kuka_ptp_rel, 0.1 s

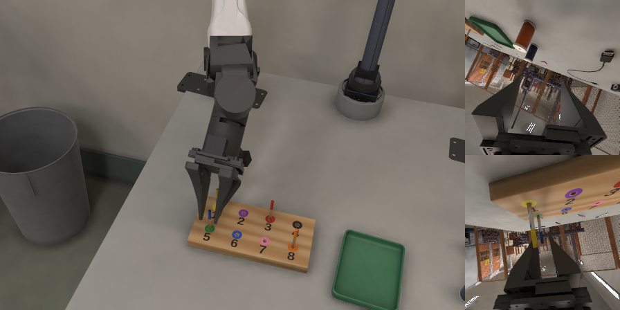R joints 24 1 133 -7 106 11, 447 -172 909, 81 6 -59, -8 100 -1, 22. L joints -33 -42 149 30 48 -20, 290 328 955, 79 -29 -54, 19 96 -22, 75. Camera 903 18 1539, -67 -23 -71, -35 94 3

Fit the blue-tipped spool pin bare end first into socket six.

R: PTP_REL {A1 -0.02, A2 0.40, A3 0.21, A4 -0.59, A5 0.01, A6 0.01}
